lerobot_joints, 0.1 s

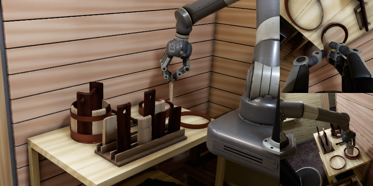R joints 65 41 52 94 -53 57 -63, 631 -284 185, 23 -4 -97, 67 73 13, 3, tips 0 -12 173, 30 17 177, 0 14 176, -30 17 177. Torso joints 804. Base. Camera -373 1008 630, 65 -69 -31, -73 -69 2
{"j1.pos": 64.5, "j2.pos": 40.8, "j3.pos": 51.7, "j4.pos": 94.3, "j5.pos": -53.2, "j6.pos": 57.3, "j7.pos": -63.1, "grip.pos": 2, "thumb_x.pos": 0.0, "thumb_y.pos": -12.2, "thumb_z.pos": 172.6, "index_x.pos": 30.3, "index_y.pos": 17.0, "index_z.pos": 176.8, "middle_x.pos": 0.0, "middle_y.pos": 13.8, "middle_z.pos": 176.3, "ring_x.pos": -30.3, "ring_y.pos": 17.0, "ring_z.pos": 176.7, "t1.pos": 804.1, "forward.pos": 0.0, "left.pos": 0.0, "turn_left.pos": 0.0}

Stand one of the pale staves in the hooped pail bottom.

{"j1.pos": 64.0, "j2.pos": 42.9, "j3.pos": 50.2, "j4.pos": 94.5, "j5.pos": -54.1, "j6.pos": 54.5, "j7.pos": -62.4, "grip.pos": 0, "thumb_x.pos": 0.0, "thumb_y.pos": 7.2, "thumb_z.pos": 162.6, "index_x.pos": 30.3, "index_y.pos": 3.9, "index_z.pos": 171.8, "middle_x.pos": 0.0, "middle_y.pos": 5.1, "middle_z.pos": 172.0, "ring_x.pos": -30.3, "ring_y.pos": 3.8, "ring_z.pos": 171.7, "t1.pos": 804.2, "forward.pos": 0.1, "left.pos": 0.0, "turn_left.pos": 0.0}
